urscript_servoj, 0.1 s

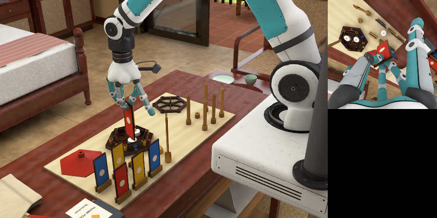R joints -8 26 108 0 48 -65, 547 68 288, 0 0 -100, 29 96 0, 2, tips 0 -9 146, 95 -30 143, 6 7 148, -6 8 147, -90 -29 145. Torso joints 759. Base. Camera -240 844 875, 56 -68 -49, -78 -62 -4
servoj([-0.1326, 0.4466, 1.8785, 0.0018, 0.8313, -1.1428])
rq_move(251)
set_thumb([0.000, -0.009, 0.146])
set_index([0.095, -0.030, 0.143])
set_middle([0.006, 0.007, 0.148])
set_ring([-0.006, 0.008, 0.147])
set_little([-0.090, -0.029, 0.145])
set_torso([0.759])
set_base([0.000, 0.000, 0.0000])

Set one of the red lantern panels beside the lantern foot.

servoj([-0.1444, 0.4461, 1.8937, 0.0009, 0.8153, -1.2875])
rq_move(255)
set_thumb([0.000, 0.003, 0.139])
set_index([0.099, -0.032, 0.140])
set_middle([-0.003, -0.003, 0.139])
set_ring([0.002, -0.002, 0.140])
